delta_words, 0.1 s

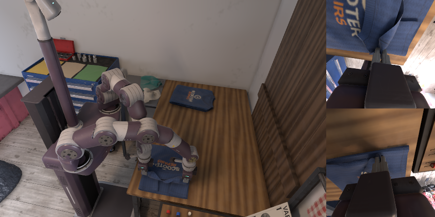R 158 1019 628, 0 100 0, -19 0 -98, 4. L -70 1019 673, 0 100 1, -19 1 -98, 8. Base. Camera 1865, 2 64 77, 100 -3 0

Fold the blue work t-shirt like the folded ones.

R left 1 down 3 near 2 tipaway 0 close 4 L left 1 down 3 near 2 tipaway 0 close 1 B500500500
